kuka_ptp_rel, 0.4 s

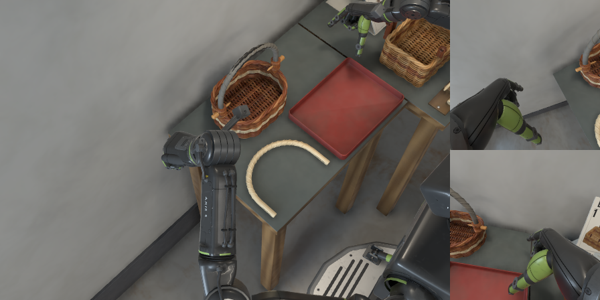R joints 55 88 -39 109 82 -63 53, 476 -406 899, 17 38 -91, 92 -38 2, 72, tips 15 -12 123, 15 105 124, 6 44 74, -10 40 66, -21 39 60. L joints 97 32 -64 88 64 -97 48, 570 150 983, 0 0 -100, -100 0 0, 72, tips 15 12 123, 15 -105 124, 6 -44 74, -10 -41 66, -21 -39 60. Torso joints 233. Camera 144 537 2088, 30 -36 -88, -82 -57 -5

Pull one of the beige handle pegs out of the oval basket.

R: PTP_REL {A1 28.09, A2 -8.32, A3 -26.84, A4 -3.41, A5 -1.44, A6 -2.71, A7 -1.16}
R: GRIP(71.8)
L: PTP_REL {A1 0.80, A2 -0.12, A3 -0.29, A4 -0.44, A5 0.52, A6 -0.11, A7 -0.11}
SET_torso({t1 -4.5})
